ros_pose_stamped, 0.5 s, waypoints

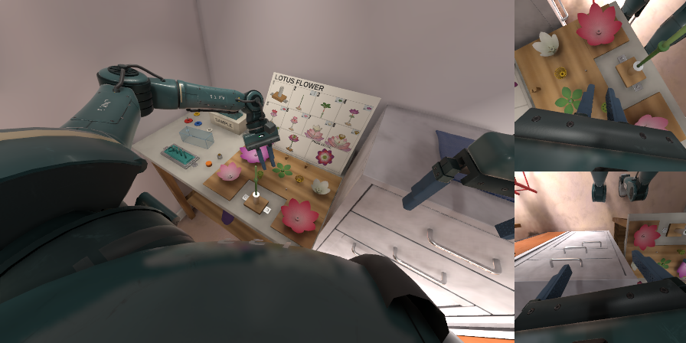R 356 -138 302, 0 0 -100, -20 98 0, 110. L 455 237 101, -21 -47 -86, -77 62 -15, 22. Base. Head 34 49. Camera 94 43 535, 55 36 -76, 55 -83 0
right_pose: {position: {x: 0.3560, y: -0.1383, z: 0.3018}, orientation: {x: -0.101, y: 0.995, z: 0.001, w: 0.002}}
right_gripper: {position: 0.1100}
left_pose: {position: {x: 0.4547, y: 0.2368, z: 0.1005}, orientation: {x: 0.398, y: -0.878, z: 0.177, w: 0.198}}
left_gripper: {position: 0.0221}
base: {forward: 0.0000, left: 0.0000, turn_left: 0.000}
head: {pan: 0.587, tilt: 0.857}

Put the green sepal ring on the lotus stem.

right_pose: {position: {x: 0.3564, y: -0.1383, z: 0.3015}, orientation: {x: -0.101, y: 0.995, z: 0.001, w: 0.002}}
left_pose: {position: {x: 0.5413, y: 0.2203, z: 0.0897}, orientation: {x: 0.241, y: -0.970, z: 0.015, w: 0.023}}
base: {forward: -0.0001, left: 0.0002, turn_left: 0.000}
